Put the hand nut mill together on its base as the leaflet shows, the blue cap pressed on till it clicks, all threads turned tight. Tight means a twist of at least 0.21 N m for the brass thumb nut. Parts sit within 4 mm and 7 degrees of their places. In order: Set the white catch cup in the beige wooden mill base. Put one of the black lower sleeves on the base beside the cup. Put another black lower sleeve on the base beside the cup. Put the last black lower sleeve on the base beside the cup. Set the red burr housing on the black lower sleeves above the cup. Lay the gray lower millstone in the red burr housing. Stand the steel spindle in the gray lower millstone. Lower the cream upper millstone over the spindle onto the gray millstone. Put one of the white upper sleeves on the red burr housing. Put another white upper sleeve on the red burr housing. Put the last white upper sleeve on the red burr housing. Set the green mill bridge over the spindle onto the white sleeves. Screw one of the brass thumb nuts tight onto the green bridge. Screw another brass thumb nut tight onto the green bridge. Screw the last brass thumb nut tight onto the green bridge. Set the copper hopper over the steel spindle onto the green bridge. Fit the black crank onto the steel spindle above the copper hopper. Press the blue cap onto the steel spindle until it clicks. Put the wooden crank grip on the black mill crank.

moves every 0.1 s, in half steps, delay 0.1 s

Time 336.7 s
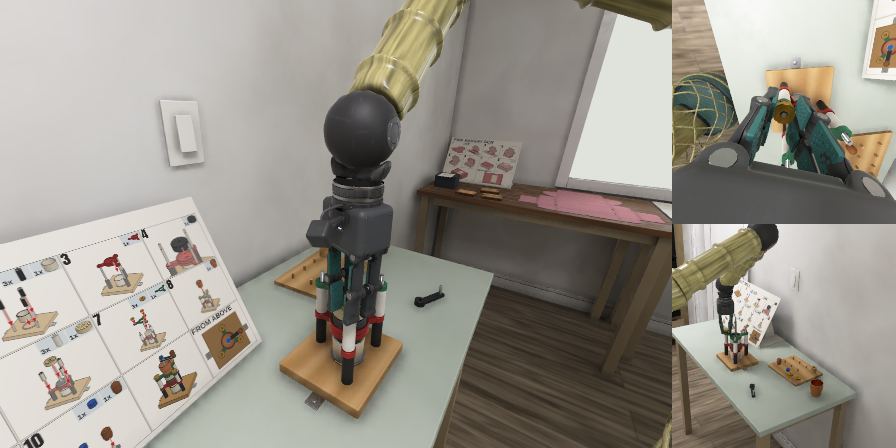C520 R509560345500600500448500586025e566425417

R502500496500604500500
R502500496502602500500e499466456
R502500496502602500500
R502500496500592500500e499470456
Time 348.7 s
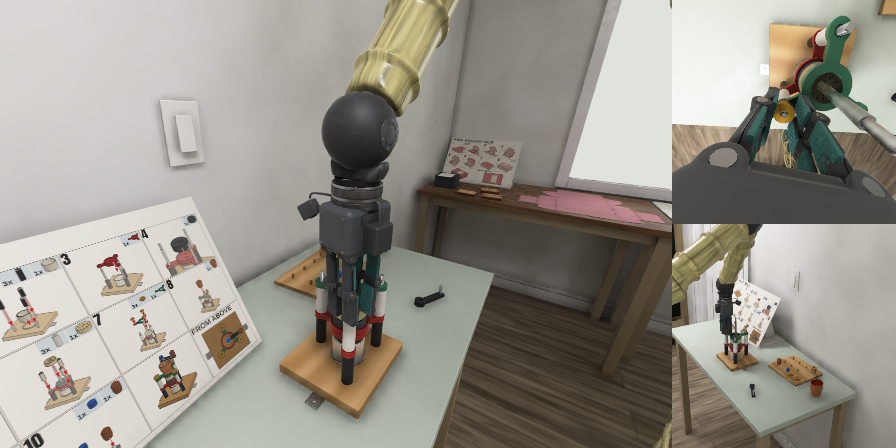C520 R509560345501600500572499569024e566414403

R500500498500500500500
hold
hold
hold
R502498496500468500511
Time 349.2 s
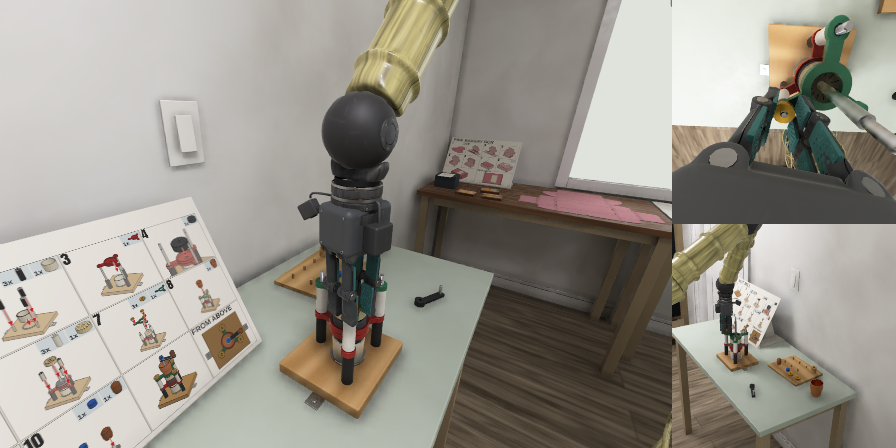C520 R509560345501600500573499568024e566414402

R502498496498434498500e500526536
R500498496498412498500e499536548
R500500502500402500500e499538548
R500500502500398502500
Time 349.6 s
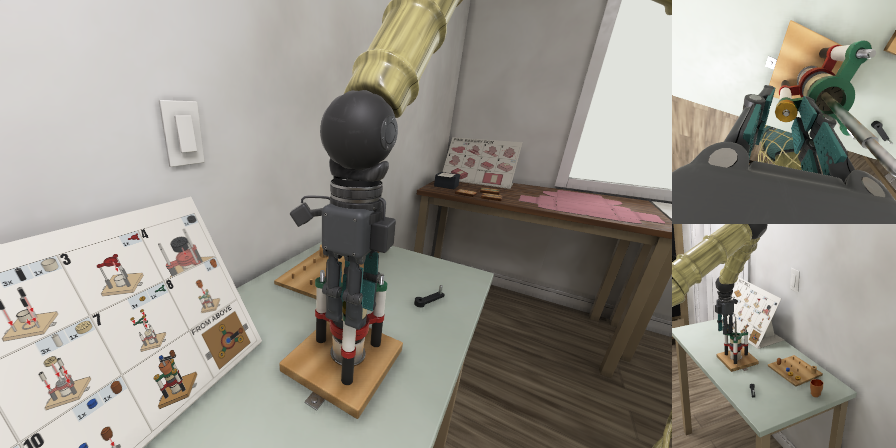C520 R509559344502600500539499592035e566418408

R500500500498396500500e502534540
R500498498498396500500e502536538
R500500500500398500500
R500500500500398500500e501530528
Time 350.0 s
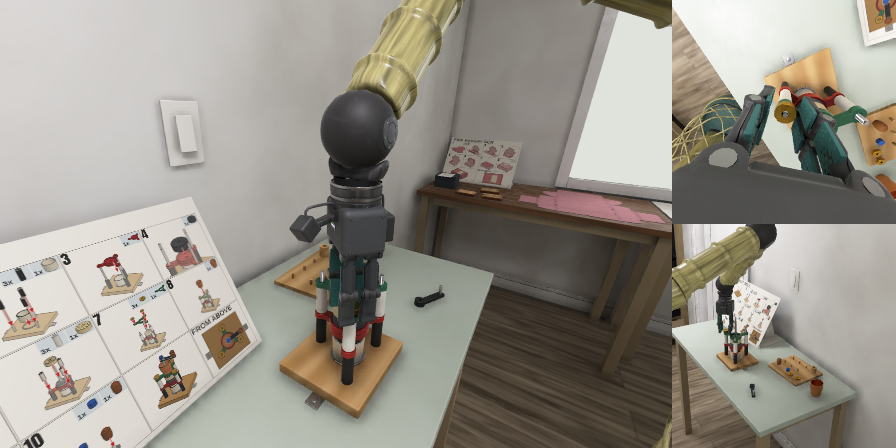C520 R509560344501600500462500593035e566426417

R502500500500396500500
R500500500498396500500e503528528
R500500500498396500500e503528526
R500502500500398500500e502526522
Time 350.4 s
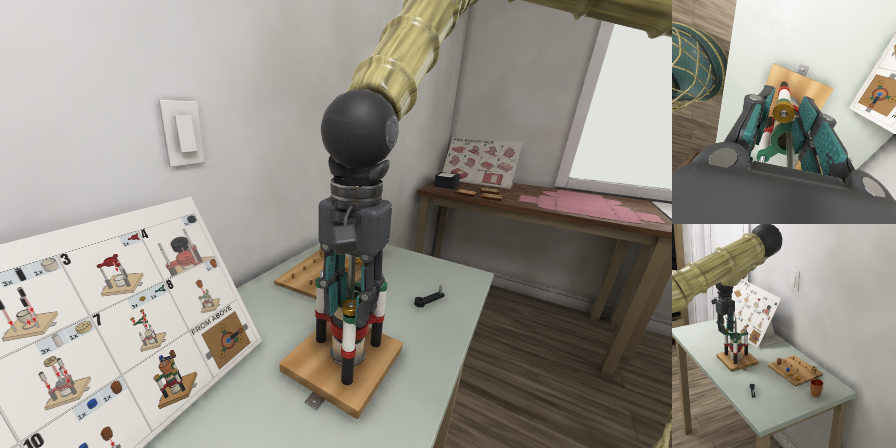C520 R509559344501600501408501538035e566432423

R500500500500398502500
R502500498500396500500e502522516
R502498498498396500500
R500500500498398500500e504522520
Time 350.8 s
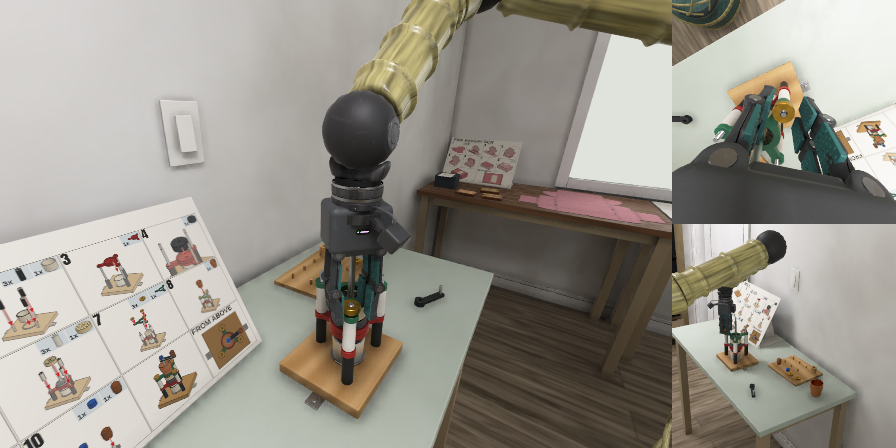C520 R509560344500600501408501461035e566437427

R500500502500398500500
R500500500500396500500e501520512
R500498498498396500500
R500500500498396500500e504520516
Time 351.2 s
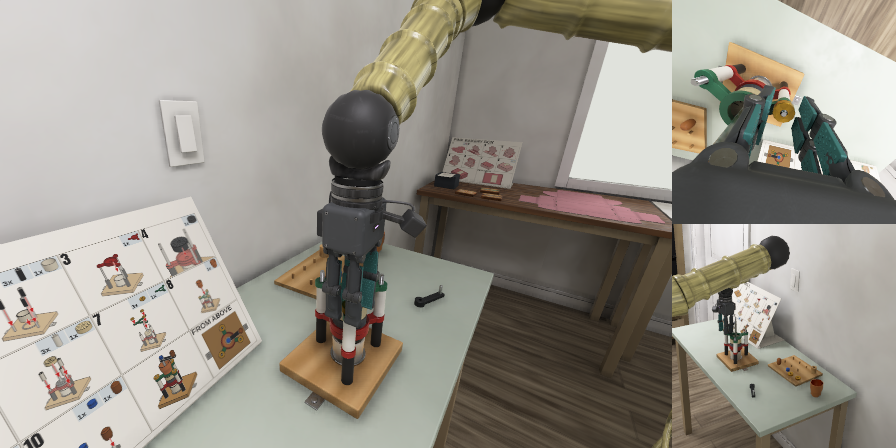C520 R509560345500600500462501407035e567441430

R500500500500400502500
R502500500500410500500e503516512
R500498498500432500485
R500500500500488500500
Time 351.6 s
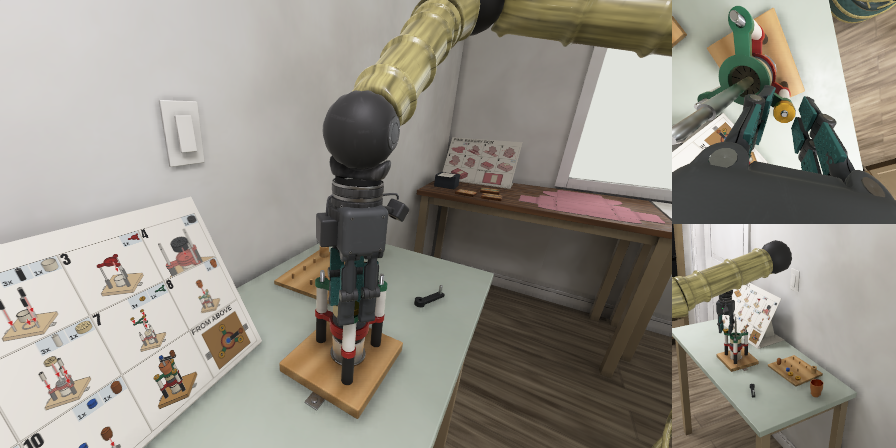C520 R509560345500600500535500406035e567445433

R500500498500546500500e500494498
R500500498500582500500
R500500498500598500500e499484492
R500500498502602500500
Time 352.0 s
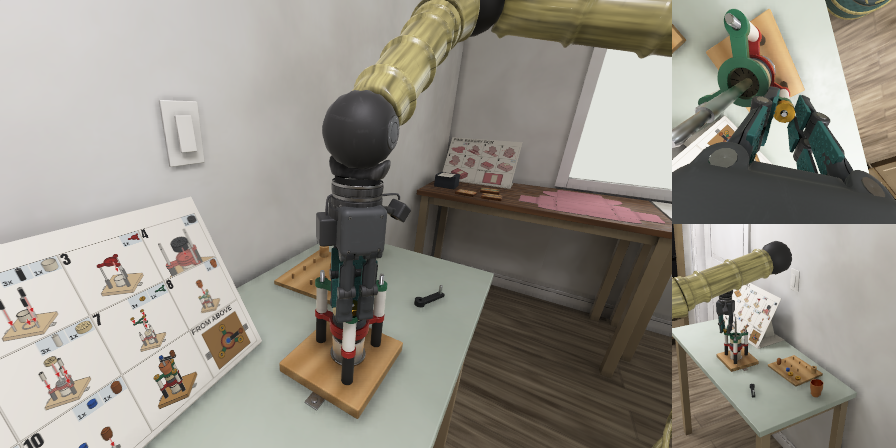C520 R509560345500600500515500401024e567444432

R500500498502604500500e497484486
R500500498502604500500
R500500498500604500500e499482488
R500498498500604500500
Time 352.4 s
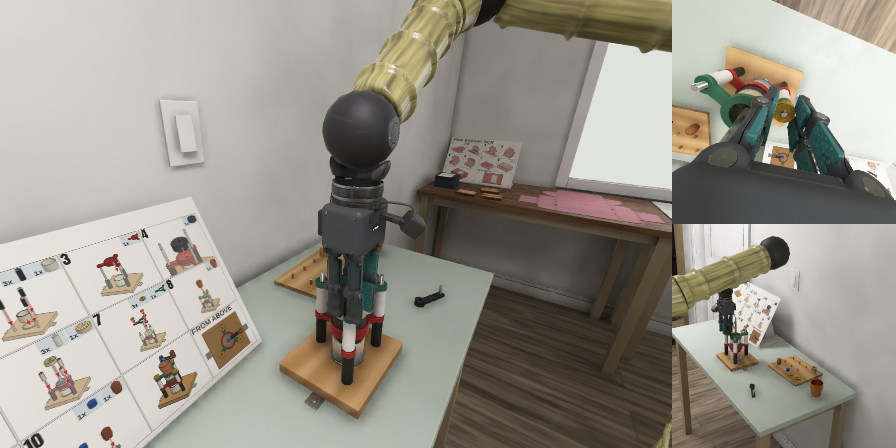C520 R509560345500600500440500420023e567440429

R500498498502604500500e496480482
R500498498502602500500
R500498498500602500500e498480484
R500498498500604500500
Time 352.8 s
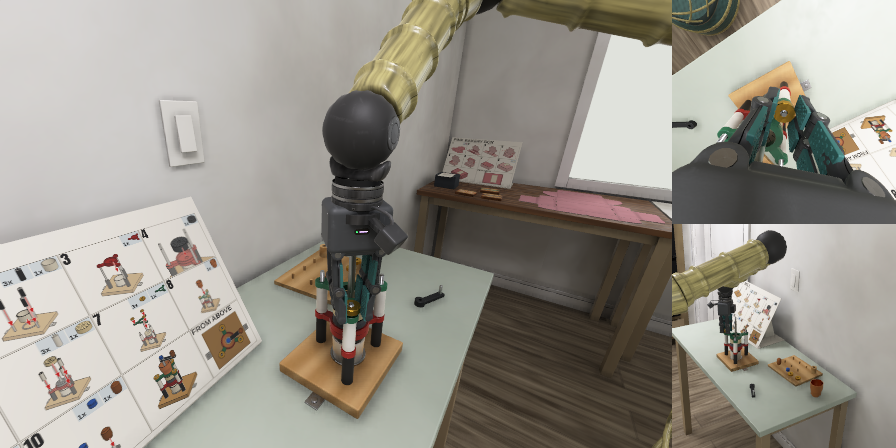C520 R509560345500600501401500486023e566435426

R500498498500604500500e498476478
R500498498500604500500e498478480
R500498496502604500500
R500498496502604498500e497472472
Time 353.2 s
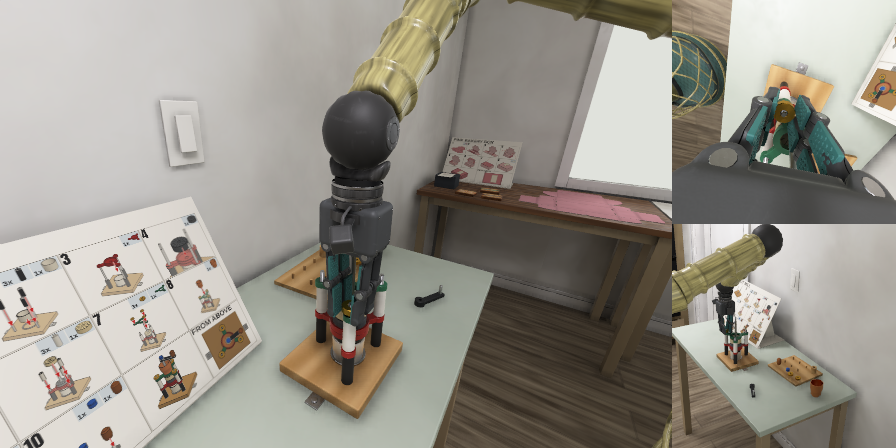C520 R509560345500600500420500561023e566430422

R500498496500602500500
R502498496500602500500e499470470
R502498496500604500500
R502498496500604500500e500468464
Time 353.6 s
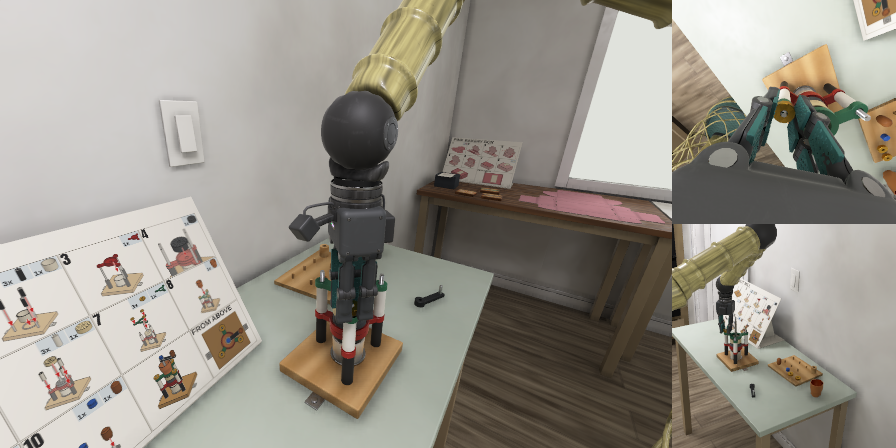C520 R509560345501600500487500599023e566424415

R502498496502602500500
R502498496500590500500e500468460
R500500498500492500511
hold
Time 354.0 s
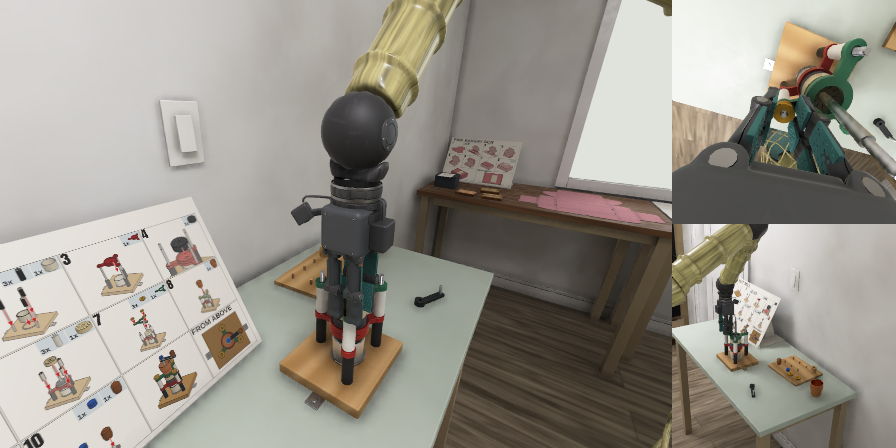C520 R509560345501600500557499582024e566417407

hold
R502500500
hold
R502498500500500500482
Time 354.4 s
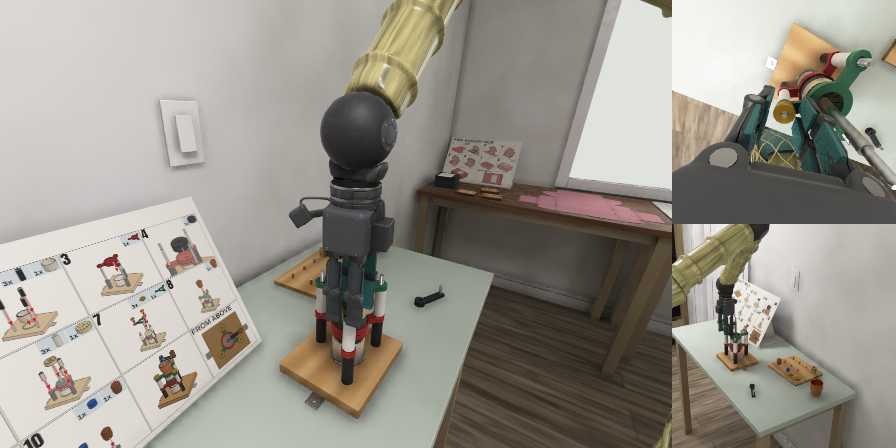C520 R509560345501600500541499591035e566418408

hold
R500500500500502500500
R500500498500504500500
R500500498500506500500
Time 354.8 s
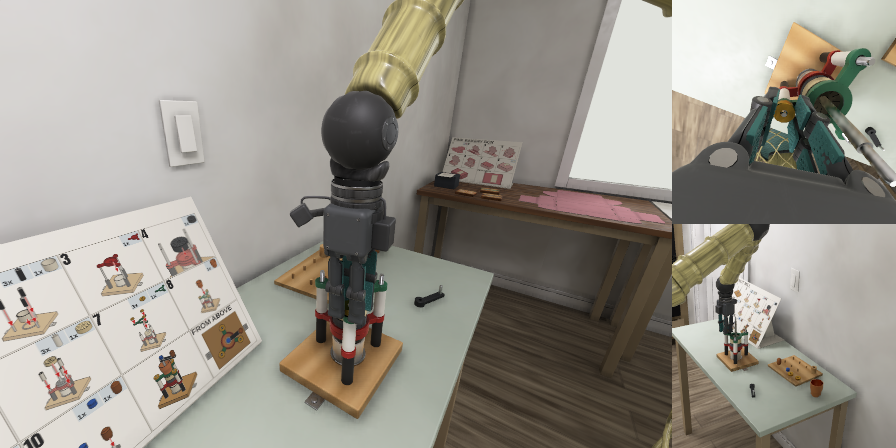C520 R509560345501600500541499591023e566418409

R500500498500508500500e500502502
R500500498500510500500
hold
hold
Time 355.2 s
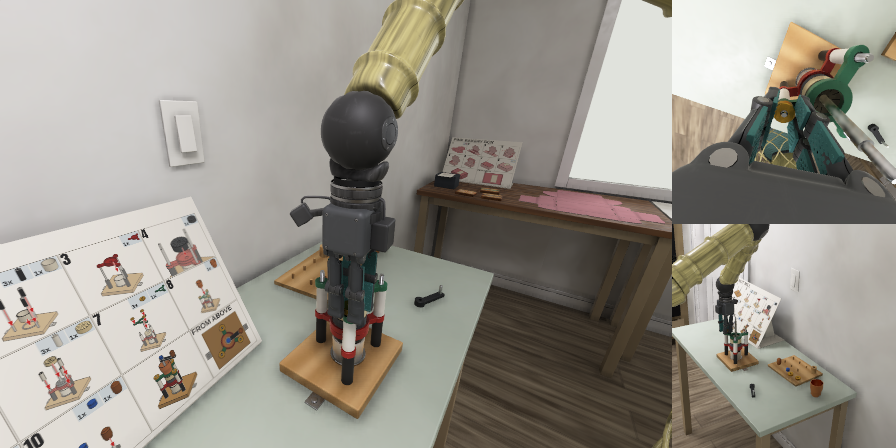C520 R509560345501600501545499589023e566418408

R500500498500508500500
R500500498500512500500
R500500498500512500500
R502500498500512500500
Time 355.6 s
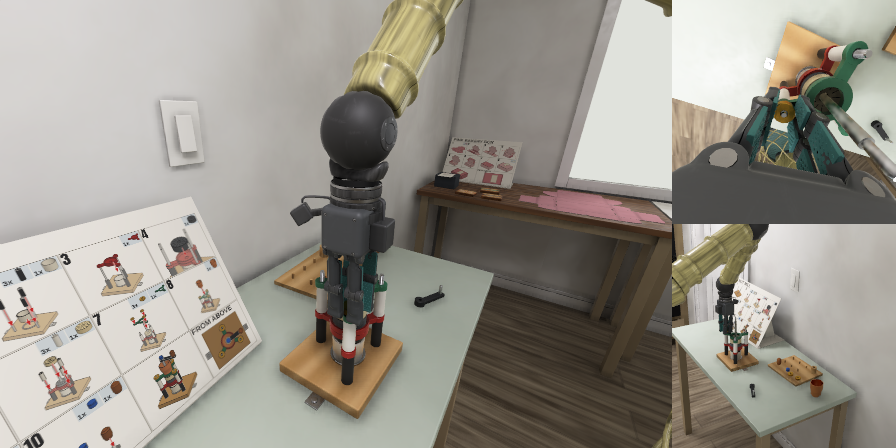C520 R509560345501600501549499587023e566418408

hold
hold
R500500498500502500513
hold
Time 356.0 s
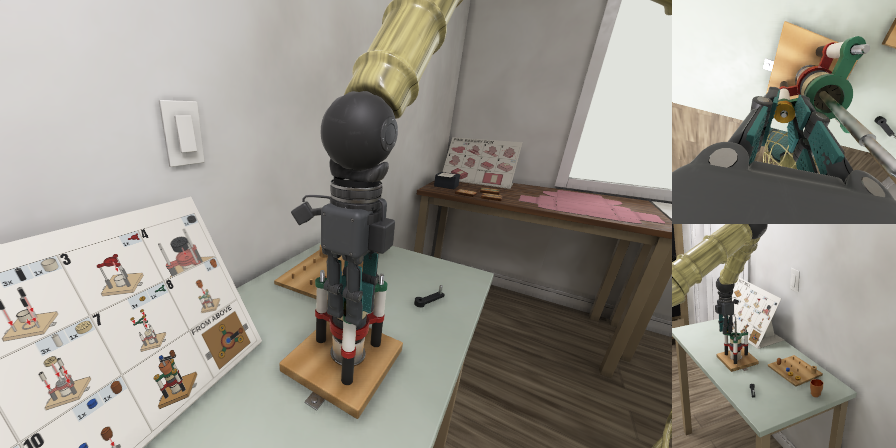C520 R509560345501600501553499585023e566417407

hold
hold
R502494500
R502478500
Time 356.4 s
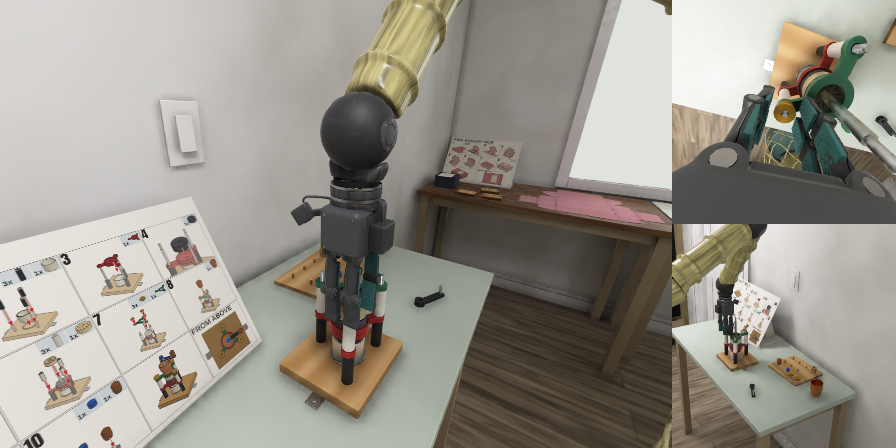C520 R509560345501600501554499584036e566417407

R500460500e515480512
R500442500e522472518
R502432500e526466517
R500428502e528464517
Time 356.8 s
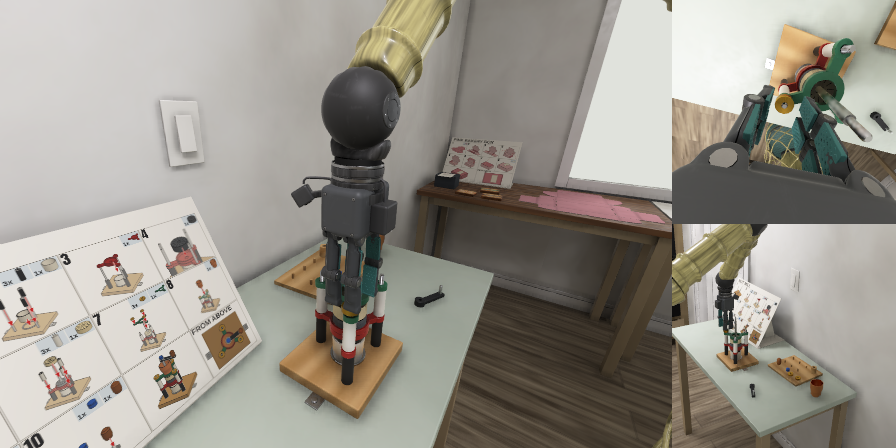C520 R509552345501600500554499584036e569413409

R500432504e528468519
R501438510500498500500e526472521
R502446518500494500500e527478525
R503458526500490500500
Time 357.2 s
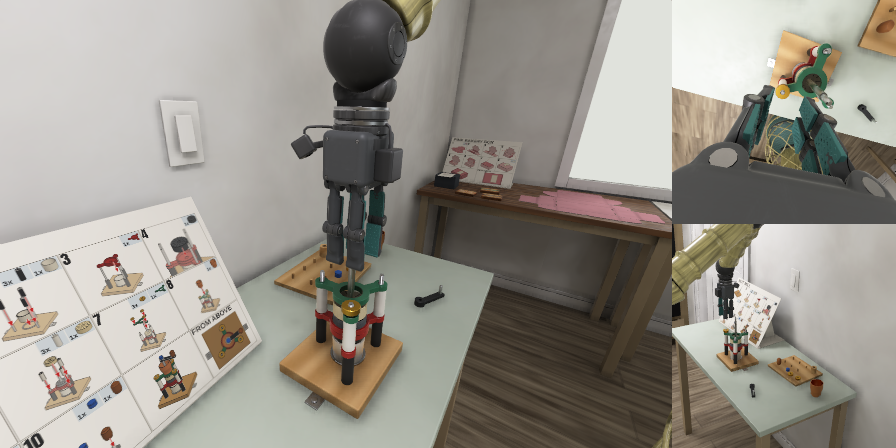C520 R509537346501600500553499585036e575405413

R503466532500488500500
R504476540500486500500
R505486548500484500500
R506496556500480500500e521512550
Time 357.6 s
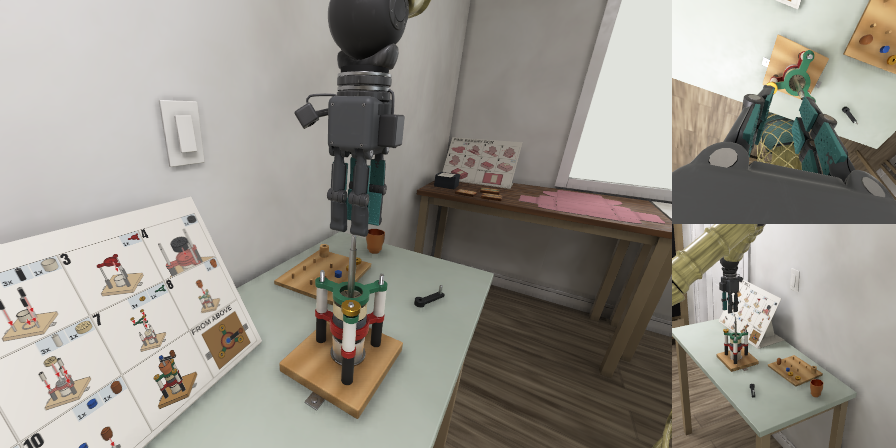C520 R510529353500600500545500589036e581402421

R507506562500478500500e520520556
R507516570502472500500e520524558
R508524574502466500500e520530558
R508534580500460500500e525536564
